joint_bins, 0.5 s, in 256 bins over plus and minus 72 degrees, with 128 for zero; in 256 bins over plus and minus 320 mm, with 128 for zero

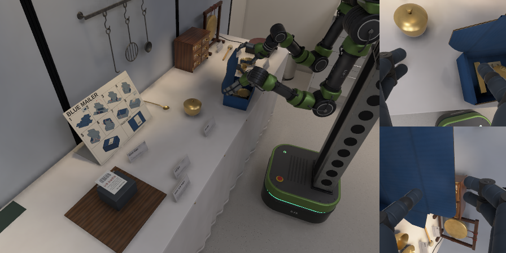R joints -36 9 121 -16 -109 29, 564 -2 289, 91 -2 -42, 42 -1 91, 55, tips 0 -37 145, 12 36 146, -12 36 147. L joints 16 -1 118 58 -97 64, 550 201 208, 66 -21 -72, -24 -97 6, 96, tips 0 57 145, 12 -56 147, -12 -56 147. Torso joints 618. Base. Camera 316 1402 1006, 27 -69 -67, -93 -38 1

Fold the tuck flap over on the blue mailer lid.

135 138 112 136 124 126 113 128 128 128 128 128 128 128 128 128 133 131 124 132 122 118 195 128 128 128 128 128 128 128 128 128 128 128 128 128
